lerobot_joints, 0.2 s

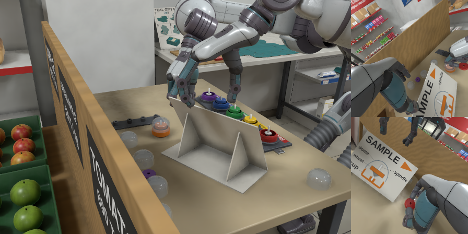R joints 134 29 -94 99 70 -60 47, 815 66 89, 4 2 -100, 87 50 4, 16, tips 25 33 133, 26 82 136, 9 56 78. L joints 145 55 -95 91 89 -65 22, 855 296 209, 0 -2 -100, -96 29 -1, 78, tips 22 -10 153, 29 -110 155, 6 -107 154. Torso joints 296. Base. Camera 1214 885 477, -38 -82 -43, -91 42 1
{"right_j1.pos": 134.3, "right_j2.pos": 29.3, "right_j3.pos": -94.1, "right_j4.pos": 98.7, "right_j5.pos": 69.8, "right_j6.pos": -59.8, "right_j7.pos": 47.1, "right_grip.pos": 13, "right_thumb_x.pos": 24.5, "right_thumb_y.pos": 33.0, "right_thumb_z.pos": 133.3, "right_index_x.pos": 25.7, "right_index_y.pos": 81.8, "right_index_z.pos": 135.5, "right_middle_x.pos": 8.9, "right_middle_y.pos": 56.2, "right_middle_z.pos": 78.5, "left_j1.pos": 145.0, "left_j2.pos": 55.2, "left_j3.pos": -95.1, "left_j4.pos": 91.3, "left_j5.pos": 89.0, "left_j6.pos": -65.4, "left_j7.pos": 22.0, "left_grip.pos": 66, "left_thumb_x.pos": 21.6, "left_thumb_y.pos": -9.8, "left_thumb_z.pos": 153.5, "left_index_x.pos": 29.4, "left_index_y.pos": -110.2, "left_index_z.pos": 154.9, "left_middle_x.pos": 5.6, "left_middle_y.pos": -106.6, "left_middle_z.pos": 154.4, "t1.pos": 296.3, "forward.pos": 0.0, "left.pos": 0.0, "turn_left.pos": 0.0}

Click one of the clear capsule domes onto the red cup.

{"right_j1.pos": 134.9, "right_j2.pos": 27.1, "right_j3.pos": -93.7, "right_j4.pos": 103.0, "right_j5.pos": 68.0, "right_j6.pos": -62.7, "right_j7.pos": 53.5, "right_grip.pos": 0, "right_thumb_x.pos": 25.4, "right_thumb_y.pos": 45.3, "right_thumb_z.pos": 128.6, "right_index_x.pos": 28.1, "right_index_y.pos": 68.0, "right_index_z.pos": 129.6, "right_middle_x.pos": 8.9, "right_middle_y.pos": 56.2, "right_middle_z.pos": 78.4, "left_j1.pos": 143.3, "left_j2.pos": 52.2, "left_j3.pos": -96.2, "left_j4.pos": 83.3, "left_j5.pos": 87.0, "left_j6.pos": -63.7, "left_j7.pos": 21.8, "left_grip.pos": 58, "left_thumb_x.pos": 21.6, "left_thumb_y.pos": -11.9, "left_thumb_z.pos": 153.5, "left_index_x.pos": 29.4, "left_index_y.pos": -102.8, "left_index_z.pos": 154.8, "left_middle_x.pos": 5.7, "left_middle_y.pos": -101.6, "left_middle_z.pos": 154.4, "t1.pos": 301.0, "forward.pos": 0.0, "left.pos": 0.0, "turn_left.pos": 0.0}
